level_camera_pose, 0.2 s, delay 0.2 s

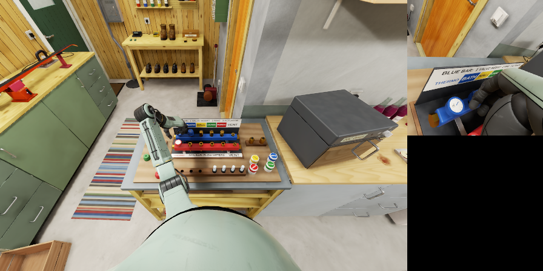R -161 650 579, 1 100 1, 82 -1 58, 53, tips 20 20 149, 31 92 150, 8 92 150, -13 48 79. Base. Head 7 49. Camera 1680, 0 75 66, 100 0 0
R460663395501600501582499558053t500500500i500500500m500500500r500500500 B500500500 E500500

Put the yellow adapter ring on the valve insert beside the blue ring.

R441671383500600500581500559053t499500500
